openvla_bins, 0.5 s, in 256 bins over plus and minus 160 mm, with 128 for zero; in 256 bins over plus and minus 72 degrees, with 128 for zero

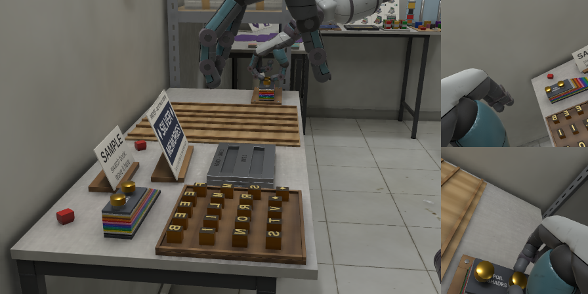R 156 -220 1661, -1 94 33, -93 -13 34, 9, tips 24 36 133, 26 76 135, 9 54 85. L 62 -100 648, 1 94 34, 100 -2 4, 119, tips 22 14 152, 30 -130 154, 6 -130 154. Base. Camera 415, 0 -94 -34

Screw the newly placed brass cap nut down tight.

130 128 127 127 177 145 0 127 123 130 128 133 130 128 128 128 128 128 128 128 128 128 255 128 128 128 128 128 128 128 128 128 128 128 128
